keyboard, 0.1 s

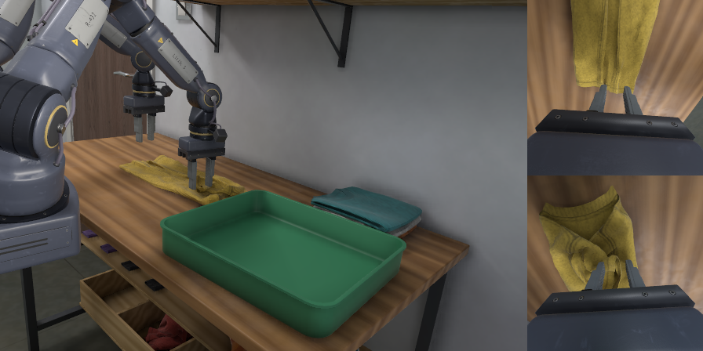R -133 354 1016, 0 100 0, -76 0 -65, 38. L -327 290 1203, 1 100 0, -61 0 -79, 30. Base. Camera 392, 3 30 95, 100 -8 0

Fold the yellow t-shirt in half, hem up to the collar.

R> f1
